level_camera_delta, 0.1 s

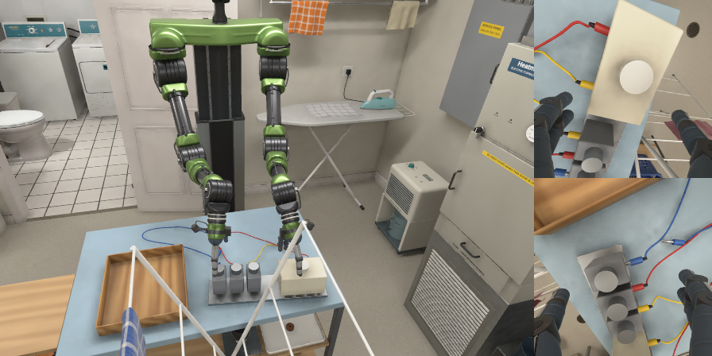R -134 877 843, 1 100 6, 7 -6 100, 126, tips 0 -75 145, 12 74 147, -12 74 146. L 114 885 840, 4 99 -12, 35 -12 -93, 119, tips 0 69 146, 12 -68 147, -12 -67 146. Base. Camera 1889, 2 55 83, 100 -4 0

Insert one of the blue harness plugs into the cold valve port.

R501508488494484501500t500500501i500500500m500500500 L500500500500500500499t500500500i500500501m500499500
